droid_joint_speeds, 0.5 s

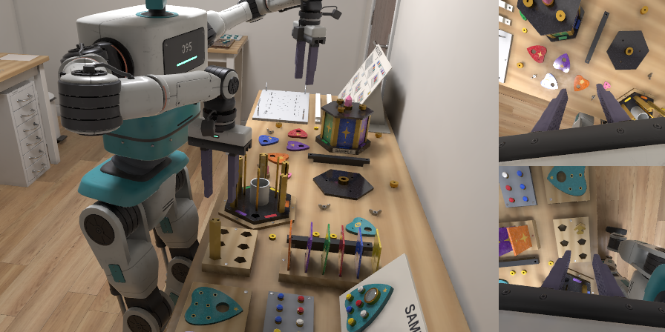R joints 102 52 -103 133 -87 82 -11, 325 -181 162, 0 1 -100, -100 -2 0, 46. L joints 133 80 -113 115 -74 105 -100, 350 390 287, -1 0 -100, 69 -72 0, 61. Torso joints 394. Base. Camera 691 -968 683, -31 83 -46, 93 37 4

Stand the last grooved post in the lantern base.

[-0.03, 0.33, -0.03, -0.05, -0.05, 0.04, -0.76, 0.64, 0.00, 0.00, 0.00, 0.00, 0.00, 0.00, 0.00, 0.52, 0.000, 0.000, 0.000, 0.000]
